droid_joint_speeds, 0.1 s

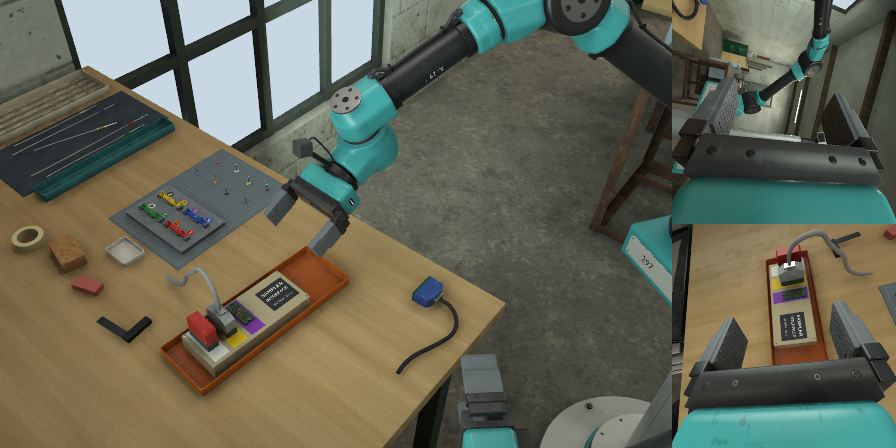R joints 3 45 72 63 19 87, 843 -234 1008, 79 42 -45, 46 -89 -2, 94. L joints 5 58 49 66 106 -11, 724 144 1062, -31 -95 4, 11 1 99, 94. Camera 1007 492 1720, -22 -69 -69, -95 30 0

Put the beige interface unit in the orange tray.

[0.00, -0.01, 0.01, 0.00, 0.00, 0.00, 0.00, 0.00, 0.00, 0.00, 0.00, 0.00, 0.00, 0.00]
